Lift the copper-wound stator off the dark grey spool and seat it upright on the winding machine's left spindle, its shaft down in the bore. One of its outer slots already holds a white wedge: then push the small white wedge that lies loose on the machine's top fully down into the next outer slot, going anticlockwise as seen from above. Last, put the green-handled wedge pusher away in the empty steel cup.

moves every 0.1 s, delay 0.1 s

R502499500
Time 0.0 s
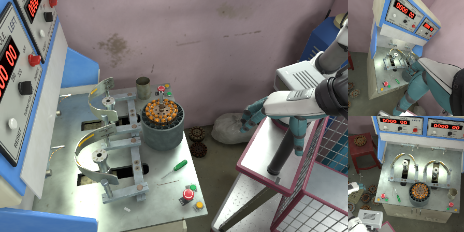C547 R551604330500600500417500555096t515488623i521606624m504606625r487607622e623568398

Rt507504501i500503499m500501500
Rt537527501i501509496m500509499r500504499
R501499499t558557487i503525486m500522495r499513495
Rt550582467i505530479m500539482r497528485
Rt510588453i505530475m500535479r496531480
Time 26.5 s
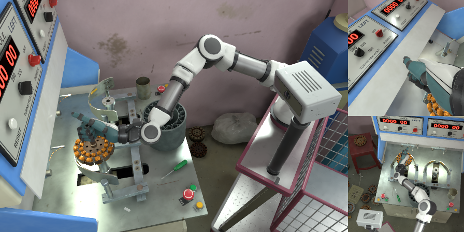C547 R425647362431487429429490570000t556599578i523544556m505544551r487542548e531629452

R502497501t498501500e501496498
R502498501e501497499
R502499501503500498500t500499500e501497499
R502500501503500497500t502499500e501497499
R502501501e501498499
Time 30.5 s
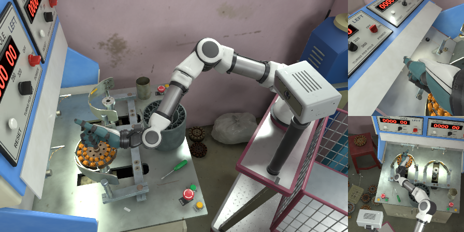C547 R425656362431489428429490570000t557599578i523544556m505544551r487542548e530632452

R501502499t508496501
R502501499
R502501499t499500500
R501501499t495503499
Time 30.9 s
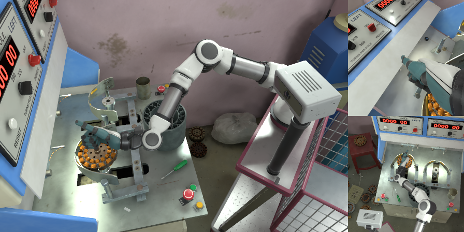C547 R425658362431489428429490570000t563596579i523544556m505544551r487542548e530634451

R501501499t494503499
R501500499t495502499
R501501499
Rt497501500
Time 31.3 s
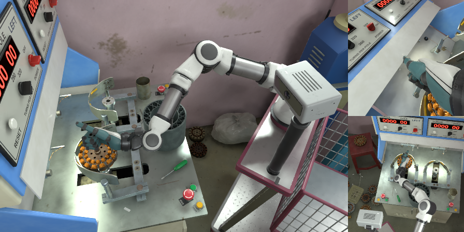C547 R425659362431490428429490570000t556599578i523544555m505544551r487542548e529634451

hold
R501496499
R501496499501500499500t501500500
Rt504498501
hold
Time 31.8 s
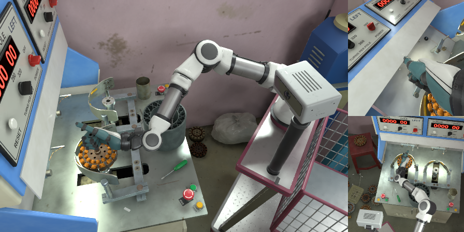C547 R425659362431490428429489570000t557599579i523544556m505544551r487542548e530634451

hold
hold
R501496500502500499500t499501499
Rt497502499
Rt496502499
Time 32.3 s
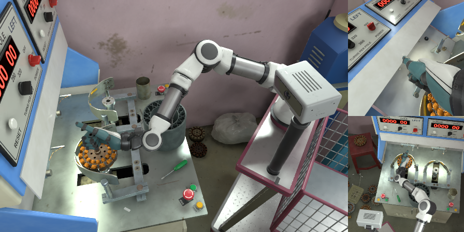C547 R425659362431491428429489569000t558599578i523544556m505544551r487542548e530634451

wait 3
Rt499500500
hold
R502498500500500500500i500501498m500502497r500501498
Rt501500500i499499509m500498510r501497510
Rt503499501i499508533m500505536r501502534
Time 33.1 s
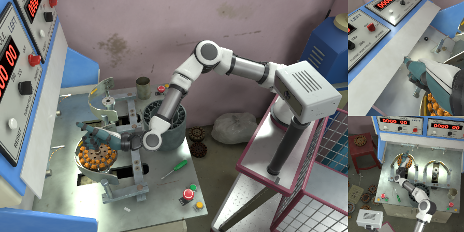C547 R425659362431489428429489570000t556599578i523543556m505543551r487541548e529634452

Rt507497501i500529546m499531557r500527554
Rt508496501i501538538m499545548r499538546
Rt506497501i501530518m499537525r499532524
Ri501514504m500516506r499518506
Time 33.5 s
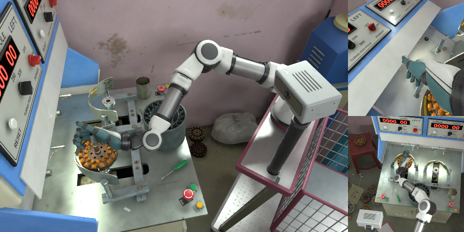C547 R425659362431490428429489569000t564596579i523578605m504582611r487573605e530634451

Ri500504501m500505501
hold
R501499503499500500500i500501500
R502500507
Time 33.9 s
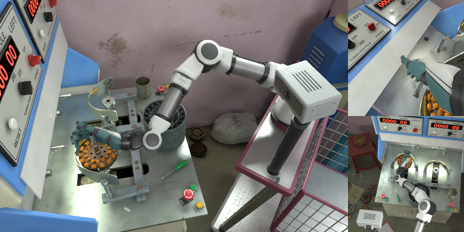C547 R425659363431490428429490570000t565595580i523580605m504584611r487578605e530634452

R504499512
R505498516
R507496521
R508494525499500500500
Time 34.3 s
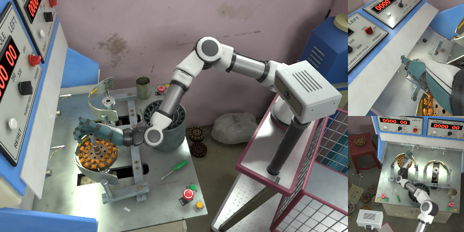C547 R426659369431490428429490570000t565595580i523580605m504584611r487578605e531632457

R509489529
R509484530
R509478529
R509477525
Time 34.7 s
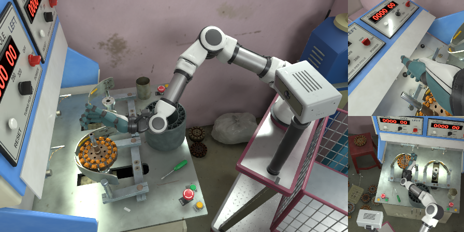C547 R430653381431489428429491570000t565595580i523580605m504584611r487578605e536625468

R507481518
R504487511
R502493505
hold
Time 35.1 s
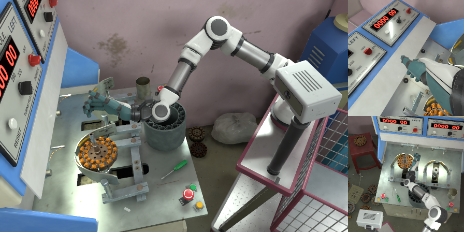C547 R432648387431489428429491570000t565595580i523580605m504584611r487578605e539620472

hold
R501499499
hold
Rt499501499i500507504m500503502r500501501
Rt497504498i501528509m500520508r499510506
Rt493506497i502546504m500542508r498532510
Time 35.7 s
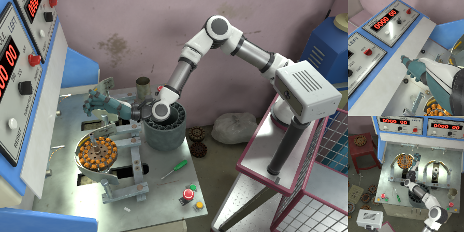C547 R432648387431489428429491570000t564596579i523585608m504586613r487579606e539620472

Rt494506496i503550489m500557493r497552500
Rt493505497i503534484m500543485r497549489
Ri501515489m500521487r498530486
Ri500503497m500508493r499512491
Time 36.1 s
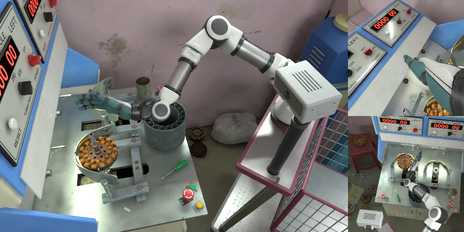C547 R432648387431489428429491570026t556603575i527642599m504647607r483638604e539620472

Rt499498502i496489510m500497503
Rt501486509i491461525m499457520r500483511
Rt494471513i491430527m500410505r503431516
Rt482460509i495426515m502406467r506404483
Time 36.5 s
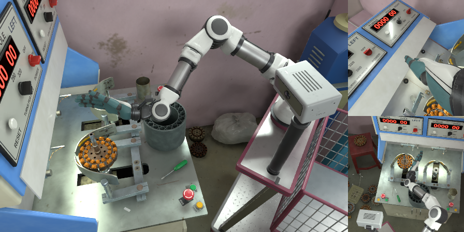C547 R432648387431489428429491570009t554596582i520618618m504623622r483630609e539620472

Rt470455497i500442500m503442452r506425455
Rt476468495i501471495m502482464r504467454
Rt485483496i500490498
Rt494494498i500498500m500499495r501499493
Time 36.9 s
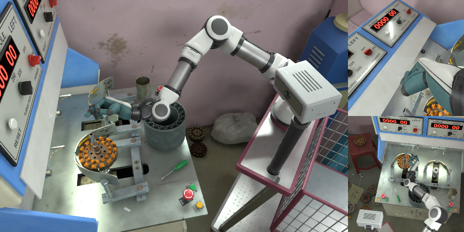C547 R432648387431489428429491570000t526549583i517549625m506544577r490541572e539620472

Rt498498498i500499500r500500495
R504497500501499501500t498498499i500499500
R507495500503497501500t498498499i500498499
R513491500505494501500t499499499
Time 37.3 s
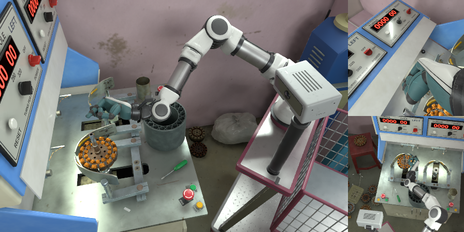C547 R432648387432489428428490569000t522545581i517549625m506544574r490540566e540619473

R519488499507491501500
R524485498509488501500i500499500
R527485497511486501500i500498500
R529485497512485502500i500499500
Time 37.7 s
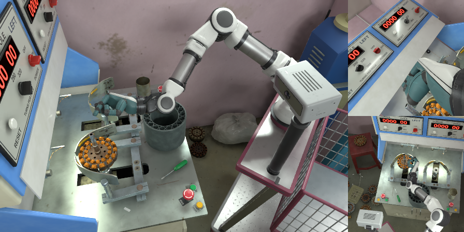C547 R440644386443497418420482557000t521544580i517548624m506544574r490540566e547611479

R529487496513485502500i500501500
R527489494514485502500
R526491492515486503500
R523494491514487503500
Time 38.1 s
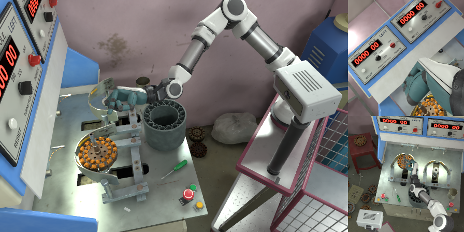C547 R453640384461512409411471535000t521544580i518546624m506544574r490540566e556603485

R522496490515488503500i500502501
R521497490516488503500
R520499489516489503500
R518501488516489503500
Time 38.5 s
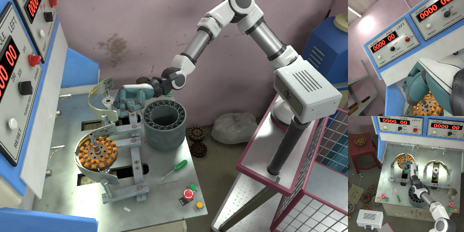C547 R462640380475531408408462512000t521544580i518547624m506544574r490540566e561600487

R517503486516490503500
R515505486516490503500
R515506484517490503500
R512508485517491503500
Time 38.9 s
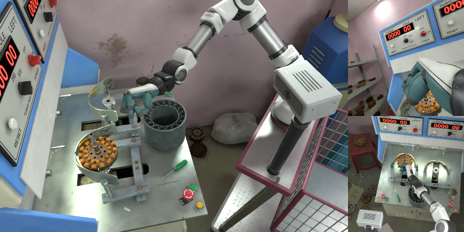C547 R470643374488553416410458486000t521544580i518548625m506544574r490540566e562599487

R512509484517491504500
R510510484517492504500
R510512483517492503500
R509514482518492503500
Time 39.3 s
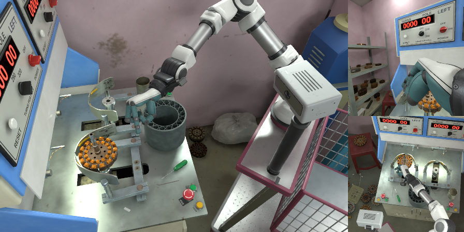C547 R474648368494572431416459465000t521544580i518548625m506544574r490540566e560598484

R506516483518493504500
R505516481518493504500
R504518481518493504500
R503520481518494503500
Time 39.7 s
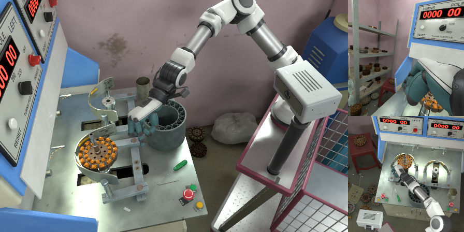C547 R476655362496585448421465449000t521544580i518548625m506544574r490540566e556597475

R502520481518495504500
R500522480518495504500
R498524481518495504500
R496525481519496504500
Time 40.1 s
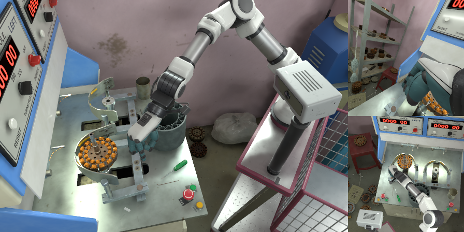C547 R475667355494596474428478434000t521544580i518548625m506544574r490540566e552596460

R495526481519497505500
R494528480519498505500
R492530482519498505500e490509455
R489531481519499505500e489514454
